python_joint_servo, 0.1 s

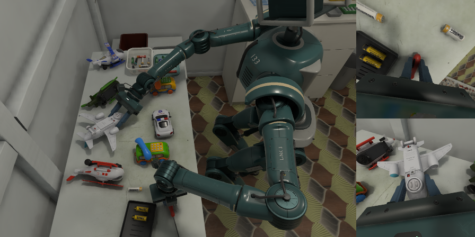R joints 79 -11 -99 43 -91 19 -7, 622 229 792, 47 71 -53, 86 -51 8, 46. L joints 68 99 -80 111 -91 77 -48, 316 496 771, 0 0 -100, -87 -50 -1, 18. Torso joints 255. Base. Camera 216 783 1614, 15 -60 -79, -97 -24 0
right.servo_j([1.376, -0.198, -1.728, 0.756, -1.596, 0.339, -0.125])
right.gripper.move(0.046)
left.servo_j([1.189, 1.726, -1.402, 1.934, -1.595, 1.351, -0.830])
left.gripper.move(0.018)
torso.move(0.255)
base.move(0.000, 0.000, 0.000)

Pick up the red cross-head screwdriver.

right.servo_j([1.377, -0.197, -1.729, 0.758, -1.596, 0.340, -0.123])
right.gripper.move(0.037)
left.servo_j([1.298, 1.739, -1.397, 1.948, -1.567, 1.462, -0.833])
left.gripper.move(0.016)
